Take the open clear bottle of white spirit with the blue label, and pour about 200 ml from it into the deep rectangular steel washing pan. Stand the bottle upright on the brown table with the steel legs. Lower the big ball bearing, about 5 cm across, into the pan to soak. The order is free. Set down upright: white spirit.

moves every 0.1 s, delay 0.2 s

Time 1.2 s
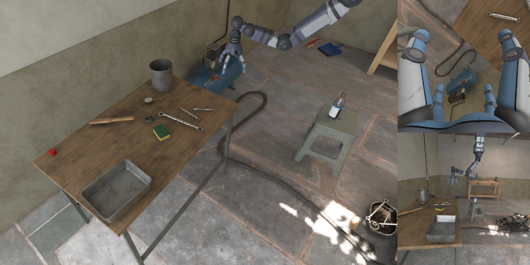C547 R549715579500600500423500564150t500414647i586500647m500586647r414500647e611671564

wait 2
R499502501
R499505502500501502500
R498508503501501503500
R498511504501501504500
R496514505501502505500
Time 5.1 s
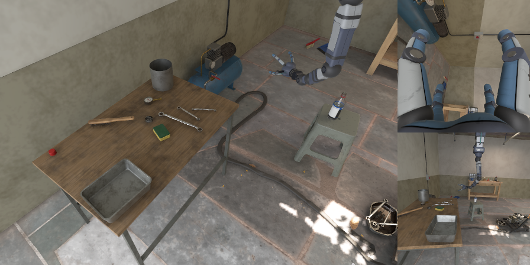C547 R647747639479511597570432523150t500414647i586500647m500586647r414500647e668691533

R578497502502526499500
R575497495501525499500
R571497489501524500500
R568497484501523499500
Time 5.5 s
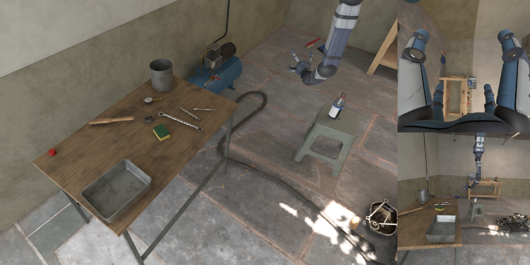C547 R676746640510509599573431499150t500414647i586500647m500586647r414500647e663691533

R564498480501521499500
R559498477501520499500
R554498476501519499500
R550498475500518499500
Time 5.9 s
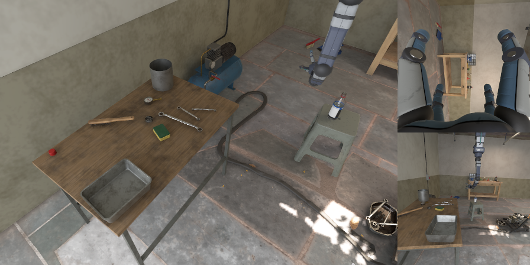C547 R704744633541507591568431475150t500414647i586500647m500586647r414500647e658691535

R546499475499517500500
R542499475499516500500
R537500475499514500500
R533500476499513500500
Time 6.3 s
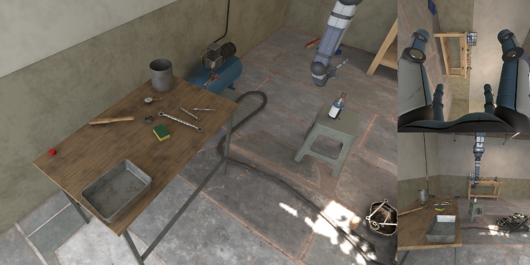C547 R726744621564507576558430457150t500414647i586500647m500586647r414500647e655691539

R528500478499512500500
R524500481499510500500
R520500483499508500500
R516500486499506500500
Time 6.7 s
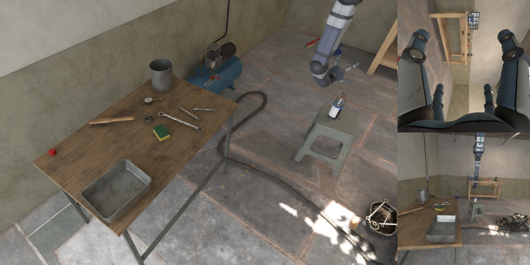C547 R739744612576508564550430449150t500414647i586500647m500586647r414500647e655691541

R511500490500505500500
R507500494500503500500
R503500497
hold
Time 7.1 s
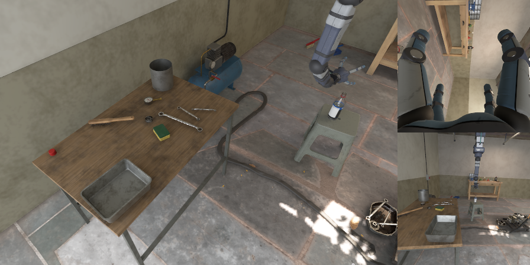C547 R744744607581508559546430446150t500414647i586500647m500586647r414500647e655691542

R500500500
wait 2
R500501500
R500503500e500503499
R500506500e499507498
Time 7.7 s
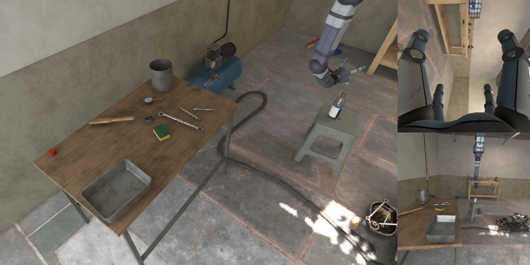C547 R744744607581508559546429446150t500414647i586500647m500586647r414500647e655691543

R500510500e499510498
R500513500e500513499
R500516500e500516499
R500519500e500519499
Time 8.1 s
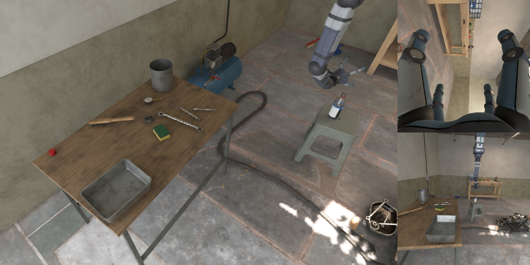C547 R744748607581508558546429446150t500414647i586500647m500586647r414500647e655695542

R500522500e501521500
R500525500e503522501
R500527500e504522502
R500525500e502522501
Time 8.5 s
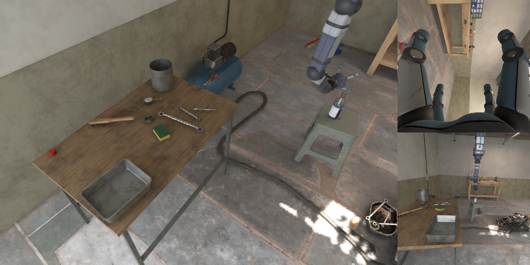C547 R744757607581508558546429446150t500414647i586500647m500586647r414500647e656704543

R500523500e501522500
R500521500e500521499
R500521500e500521499
R500521500e500521499
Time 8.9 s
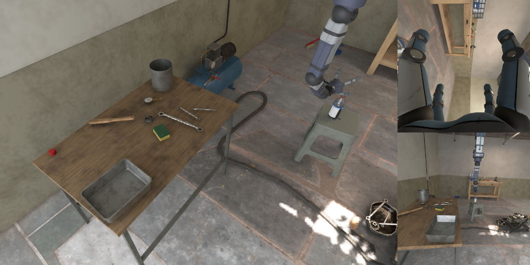C547 R744768607581508558546429446150t500414647i586500647m500586647r414500647e656714543

R500520500e499521499
R500521500e500521499
R500521500e499521499
R500521500e500521499
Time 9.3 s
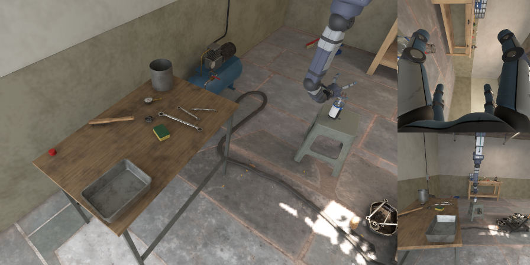C547 R744777607581508558546429446150t500414647i586500647m500586647r414500647e656723543

R500521500e500521499
R500522500e500521500
R501521500e500521499
R500520500e499521499
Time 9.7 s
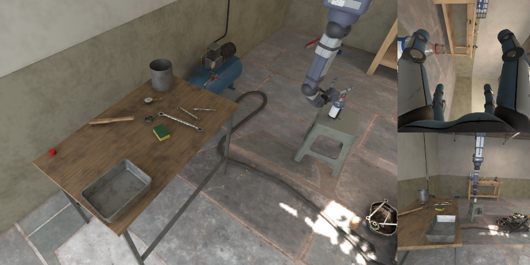C547 R744786607581508559546429446150t500414647i586500647m500586647r414500647e656732543

R500522500e500521499
R500522500e500522499
R500522500e500522499
R500522500e500521499
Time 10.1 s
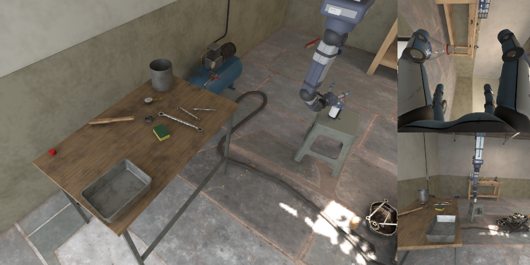C547 R744794607581508558546429446150t500414647i586500647m500586647r414500647e656739543

R500521500e499521499
R500521500e500522499
R500523499e500522499
R500523500e501522500
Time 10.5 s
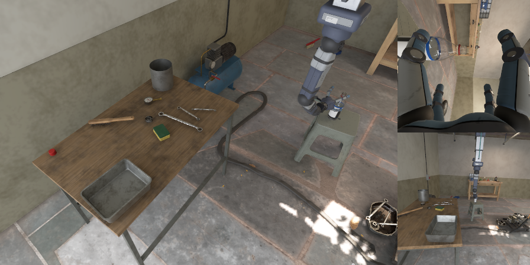C547 R744804607581508558546429446150t500414647i586500647m500586647r414500647e656750543

R501521500e500521499
R500521500e500521499
R500521500e500521499
R500521500e500521499
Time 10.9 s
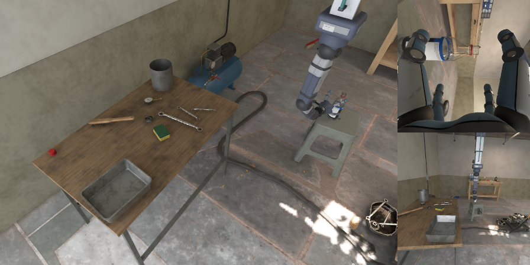C547 R744814607581508558546429446150t500414647i586500647m500586647r414500647e656760543

R500522500e500521499
R500523500e500522499
R500522500e500522499
R500522500e500522499
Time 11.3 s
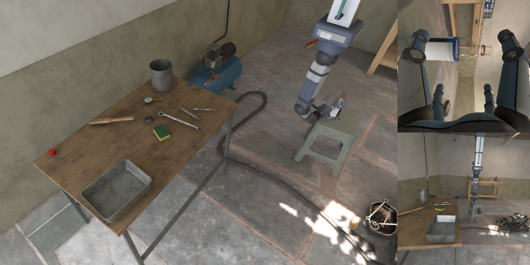C547 R744823607581508558546429446150t500414647i586500647m500586647r414500647e656769543

R500522500e500522499
R500522500e499522499
R500521500e499522498
R500520500e498521498
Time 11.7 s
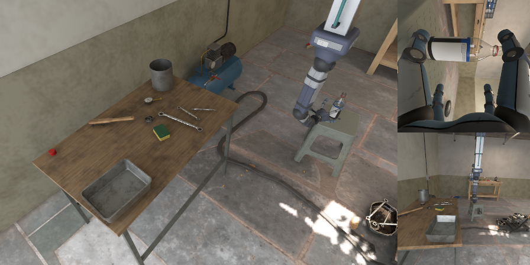C547 R744831607581508558546429446150t500414647i586500647m500586647r414500647e656776543

R500517500e497521497
R500514500e497517497
R500511499e498512498
R500507500e500507499
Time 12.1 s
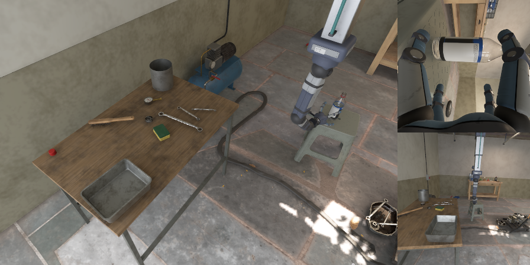C547 R744840607581508558546429446150t500414647i586500647m500586647r414500647e655787542

R500504500
hold
hold
hold
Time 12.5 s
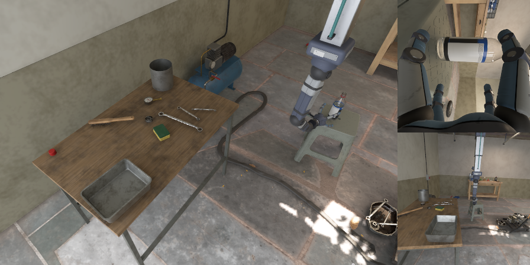C547 R744841607581508559546429446150t500414647i586500647m500586647r414500647e655789542

R504499503t500502500i498500500m500498500r502500500
R510498507t500506500i494500500m500494500r506500500
R519496514500501501500t500509500i491500500m500491500r509500500
R527496519t500510500i490500500m500490500r510500500
R531496523t500509500i490500500m500490500r510500500
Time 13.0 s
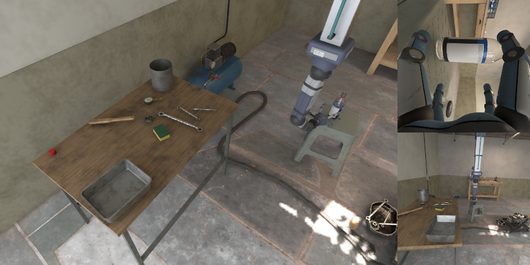C547 R747841608581508558546429446147t500418647i581500647m500581647r419500647e658790544

R532498522t500507500i496500500m500496500r504500500
R526499519t500505500i496500500m500496500r504500500
R520500514t500497501i495500501m500495501r505500501
R513501509t500508502i478500501m500478501r522500501
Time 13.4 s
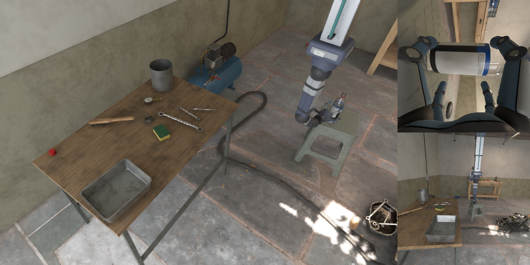C547 R758839617581509558546430446127t500429647i572500647m500572647r428500647e666790551

R509500506t500499499i499500499m500499499r501500499
R505500503t500501499i502500499m500502499r498500499
Ri508501499m500510499r490500499
R500500500i505501499r495500499
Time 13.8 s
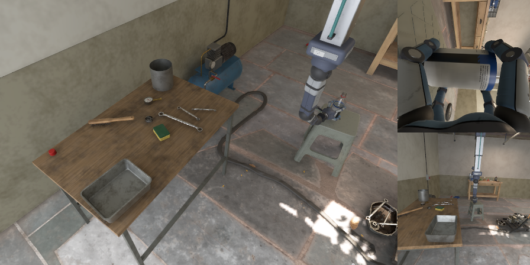C547 R765839622581509558546430446113t500432648i563499647m500561648r438500648e674790556

hold
Rt500505500i499500500m500499500r501500500
Rt500508500i495500500m500496500r505500500
Rt500506499
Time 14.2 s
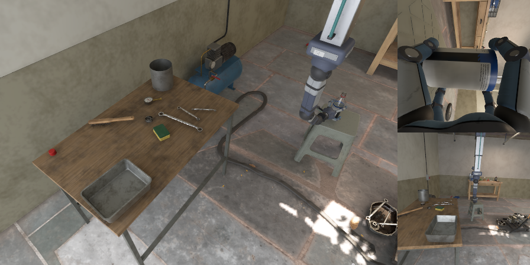C547 R765839622581509558546430446122t500431647i569500646m500569647r431500646e674790556

Rt500498500i495500500m500496500r505500500
Rt500497500i495500500m500496500r505500500
Ri495500500m500496500r505500500
Ri499500500m500496500r505500500
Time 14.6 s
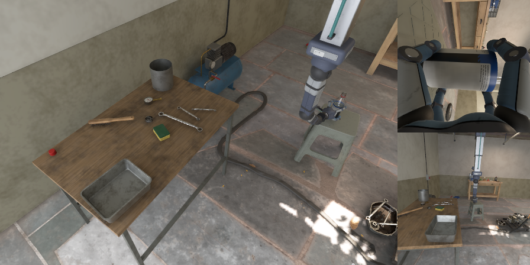C547 R765839622581509558546430446115t500434647i564500646m500564647r436500647e674790556

Rm500496500r505500500
Rm500496500r505500500
Rm500496500r505500500
Ri499500500m500496500r499500500
Rm500496500r499500500
Rm500495500
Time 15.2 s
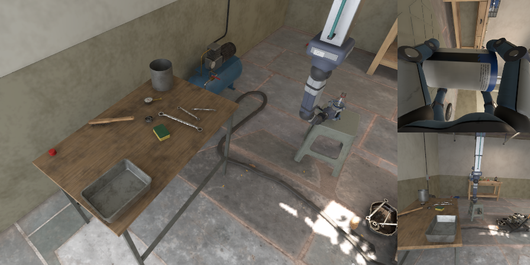C547 R765839622581509558546430446108t500432647i565499646m500556647r442500647e674790556

hold
Rt500510500i491501501m500493500r508500500
Rt500516500i482501500m500485498r517500499
Rt500520499i475501499m500477496r524500497
Rm501477496r522499497
Rr521497497
Ri483503499m503480497
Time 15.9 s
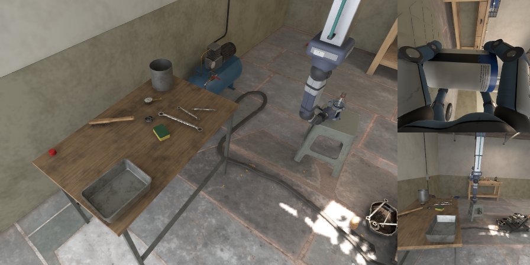C547 R765840622581509558547430446098t500438647i558498647m498552646r446502647e674790556

hold
Ri483504498r519496497
R499495500
R499489500
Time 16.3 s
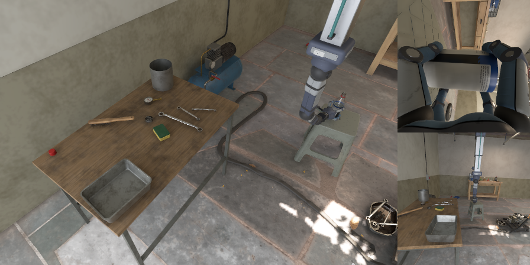C547 R765839622581509558546430446096t500439646i557498647m498551646r447502647e674790556

R500479500i485506499m505482497
R501470500
R501460500
R500453500
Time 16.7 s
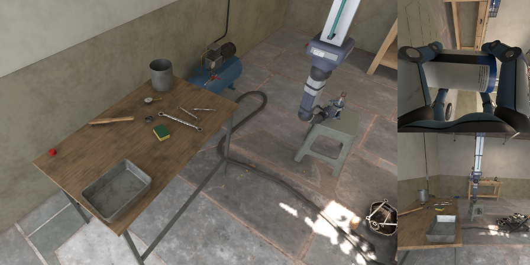C547 R765836622581510558547430446095t500439646i556498646m497550646r447501647e670790554

R501447501i485507499m507482497r519496497
R501444501
R501443501
R501444500
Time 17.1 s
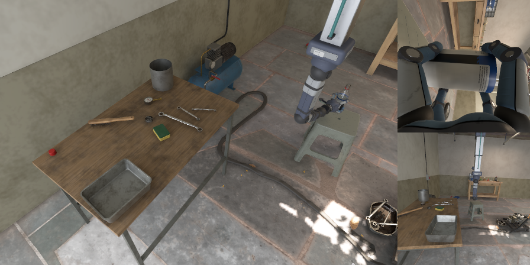C547 R765815622581510558547430446095t500439646i556498647m497550646r447501647e662790547

R501443501
R501444501501500498500
R501448501i485508499m508482497
R501454500
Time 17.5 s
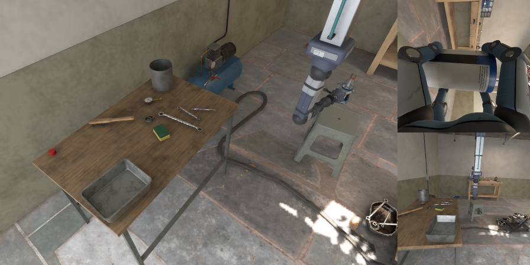C547 R765791622581510558547430446095t500439646i556498647m497550646r447501647e660790546

R501466500
R500479500t499515499i484509498r519495497
R500490500
hold
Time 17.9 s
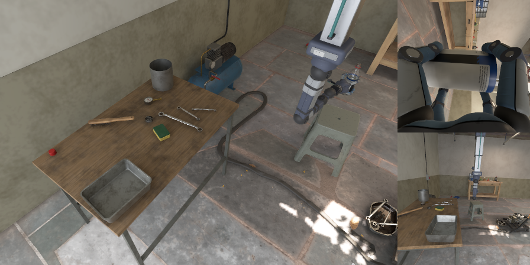C547 R765775622581509558546429446095t500439646i556498647m498550646r447501647e663790548

hold
hold
hold
Rt499515500i485510498m509482497
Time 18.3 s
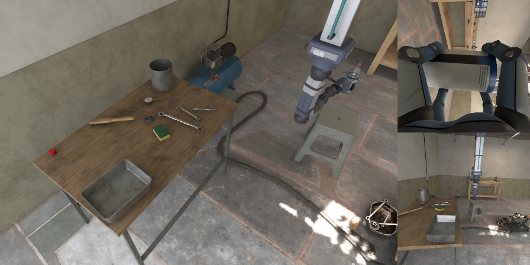C547 R765774622581508558546429446095t500439646i556499647m498550646r447501647e663790548

R500497500
R500493500e500494500
R500487500e500488500
R501482501e500482500
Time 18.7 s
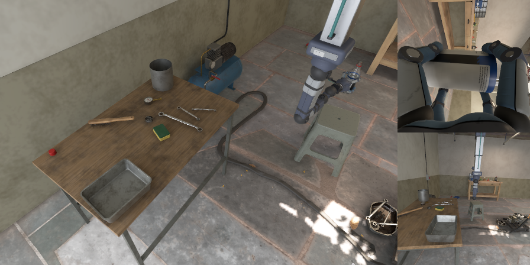C547 R765773621581508558546429446095t500439647i556499647m498550646r447501647e663789548

R501477501e501479501
R500472500e502478501
R500474500t499515499i485511498m510482497r519494497e501479501
R500478500e501479501
